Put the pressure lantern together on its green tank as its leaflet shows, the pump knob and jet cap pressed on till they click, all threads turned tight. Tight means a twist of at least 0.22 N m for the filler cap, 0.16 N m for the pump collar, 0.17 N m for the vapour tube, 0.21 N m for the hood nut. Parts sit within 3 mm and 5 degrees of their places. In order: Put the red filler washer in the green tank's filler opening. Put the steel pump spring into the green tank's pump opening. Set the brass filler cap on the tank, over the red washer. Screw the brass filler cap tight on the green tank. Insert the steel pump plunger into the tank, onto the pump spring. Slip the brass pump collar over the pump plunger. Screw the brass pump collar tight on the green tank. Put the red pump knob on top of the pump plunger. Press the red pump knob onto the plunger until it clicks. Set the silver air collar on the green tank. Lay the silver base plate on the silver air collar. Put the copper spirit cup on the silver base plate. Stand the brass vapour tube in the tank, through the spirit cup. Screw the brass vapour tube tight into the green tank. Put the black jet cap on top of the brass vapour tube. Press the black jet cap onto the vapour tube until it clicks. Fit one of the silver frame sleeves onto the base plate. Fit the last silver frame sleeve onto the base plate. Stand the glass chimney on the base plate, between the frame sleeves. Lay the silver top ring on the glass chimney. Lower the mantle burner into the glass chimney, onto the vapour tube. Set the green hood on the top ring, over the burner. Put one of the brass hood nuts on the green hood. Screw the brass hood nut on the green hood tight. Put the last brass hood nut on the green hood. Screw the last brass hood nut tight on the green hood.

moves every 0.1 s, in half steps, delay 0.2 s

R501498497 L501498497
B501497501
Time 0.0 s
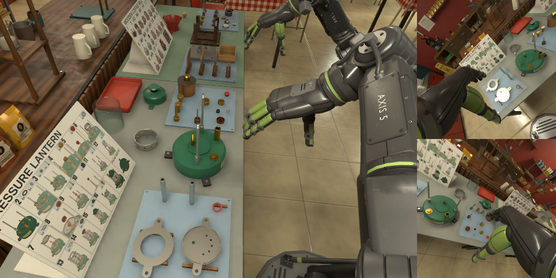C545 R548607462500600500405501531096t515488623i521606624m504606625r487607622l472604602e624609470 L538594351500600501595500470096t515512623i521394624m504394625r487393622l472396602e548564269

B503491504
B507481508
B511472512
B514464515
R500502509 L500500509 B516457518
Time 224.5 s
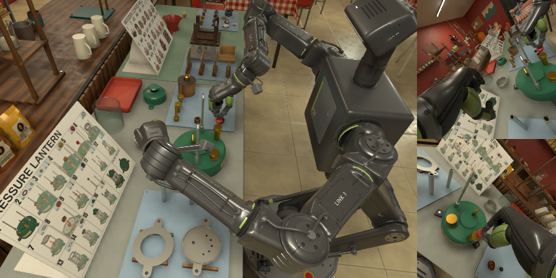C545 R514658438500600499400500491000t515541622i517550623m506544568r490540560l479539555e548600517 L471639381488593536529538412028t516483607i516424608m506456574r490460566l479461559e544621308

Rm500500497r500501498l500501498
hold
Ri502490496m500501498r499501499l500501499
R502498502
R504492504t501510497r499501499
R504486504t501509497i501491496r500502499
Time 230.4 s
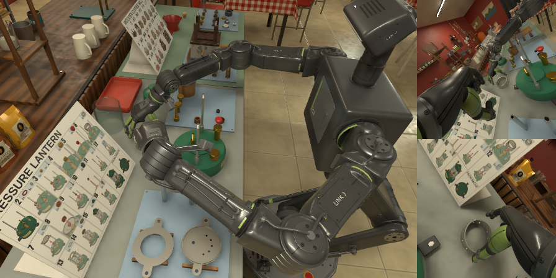C545 R446688446500600500406500467096t515488623i524604625m506606625r490541566l479539560e533629494 L471639381488593536529538412028t516483607i516424608m506456574r490460566l479461559e545621307

R506526503
R504526502
R502520500
R502512502
R502504502500500502500
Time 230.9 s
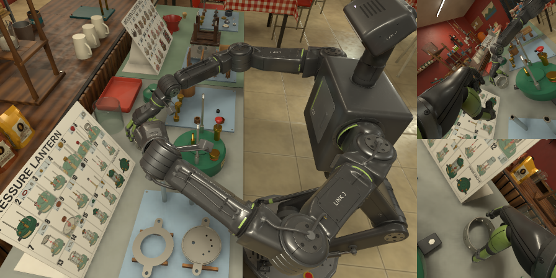C545 R447694446500600500406500467096t515488623i524604625m506606625r490541566l479539560e534632493 L471639381488593536529538412028t516483607i516424608m506456574r490460566l479461559e545621307

hold
hold
R504498504t500505501i500495500m500494499
Rt500511501i500488500m500488499
R502498502t500515501i500492500m500488500
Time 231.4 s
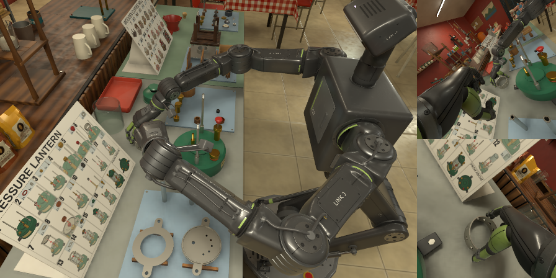C545 R446696446500600500406500467096t515488623i524604625m506606625r490541566l479539560e534633493 L471639381488593536529538412028t516483607i516424608m506456574r490460566l479461559e545621307

Rt500505501i500505499m500500501
Rt500507502i500504500m500500501r500500499l500500499
Rt500511503i499496502m500495501r500500497l501500497
Rt500512502m500492500
Rt500514502i500495501m500492500r500500497l501501497
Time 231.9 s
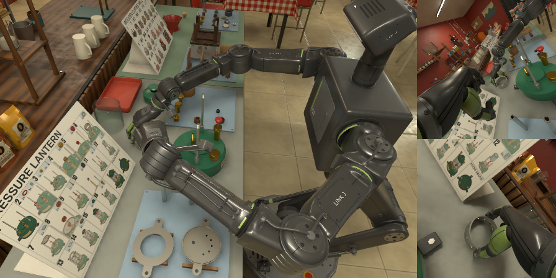C545 R447696446500600500406500467089t515497625i524602626m506599625r490541566l478539559e534633493 L471639381488593536529538412028t516483607i516424608m506456574r490460566l479461559e545621307

Ri500496501r500500497
Rl500500498
Rr500500497l500500498
hold
R502490502r500501497l500501498
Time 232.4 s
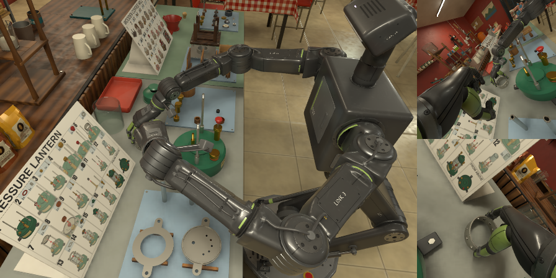C545 R447696446500600500406500467087t515497625i524600626m506598626r490541561l479540555e534633493 L471639381488593536529538412028t516483607i516424608m506456574r490460566l479461559e545621307

R502482502
R502476502
R504470500t500512501r500501498l500501498
R504460500
R502450502e496474500
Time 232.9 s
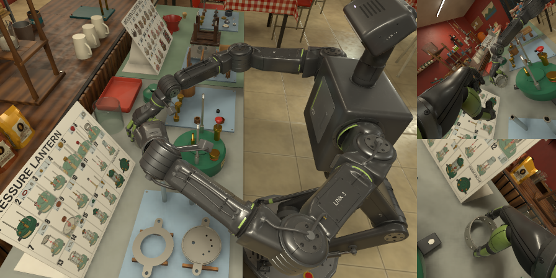C545 R447692446500600500406500467087t515497625i524600626m506598626r490542557l478541552e534632494 L471639381488593536529538412028t516483607i516424608m506456574r490460566l479461559e545621307

R504436502e498464502
R508422501e499460506
R514416499500504500500e503454508
R530428493500506498500
R543428484500508500500
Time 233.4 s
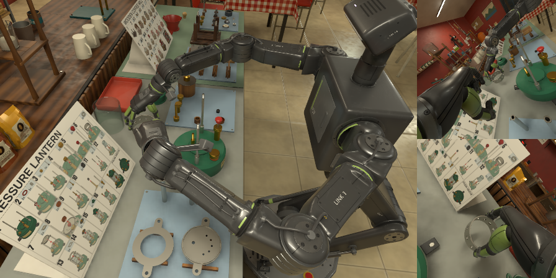C545 R447676446499600500405499468087t515497625i524600626m506598626r490542556l478542551e534623496 L471639381488593536529538412028t516483607i516424608m506456574r490460566l479461559e545620307

R557442481500512500500
R568458478500516500500
R576468475500518498500
R580478473500518498500e511466513
R582484473500518500500
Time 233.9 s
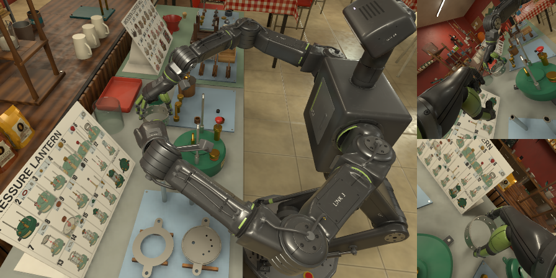C545 R461661440499600500402499479087t515497625i524600626m506598626r490542556l478542551e537612502 L471639381488593536529538412028t516483607i516424608m506456574r490460566l479461559e544621307

R582486473500518498500
R582492473500518498500
R582492471500518498500
R580498471500518498500e496482480
R570512476500516500500e494488478
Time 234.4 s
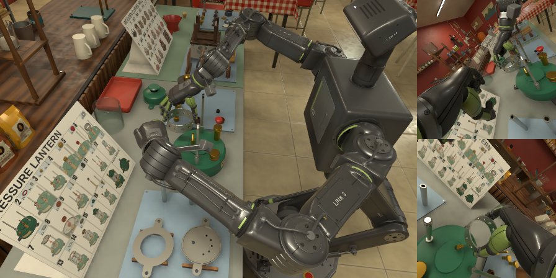C545 R483657432499600500400499496087t515498625i524600626m506598626r490542556l478542551e539605505 L471639381489593536529538412028t516483607i516424608m506456574r490460566l479461559e544621307

R557528481500512498500e490504477
R535546489500508498500e489518483
R516556495e489526489
R506550499
R504540502500500498500
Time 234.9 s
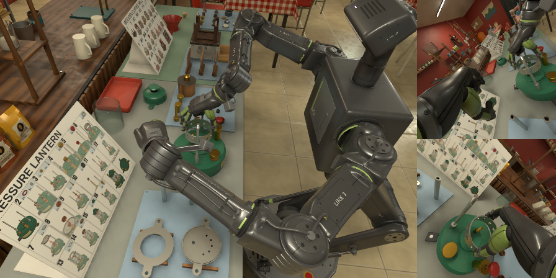C545 R498665427499600500400499508087t515497625i524600626m506598626r490542556l478542551e538604500 L471639381488593536529538412028t516483607i516424608m506456574r490460566l479461559e544621307

R504528502
R502518502
R502508502
R502502502
hold
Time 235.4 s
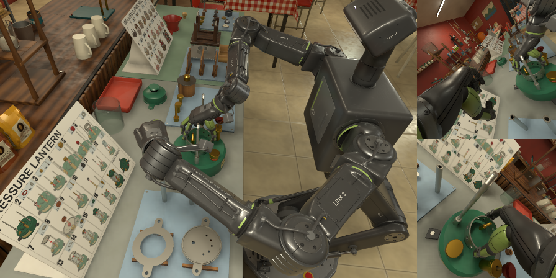C545 R498674427500600500400500508087t515498625i524600626m506598626r490542556l478542551e536610499 L471639381488593536529538412028t516483607i516424608m506456574r490460566l479461559e544621307

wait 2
R502498502500500502500i499495501r499501500
R504498502
R506500501
R504502502
R502504502
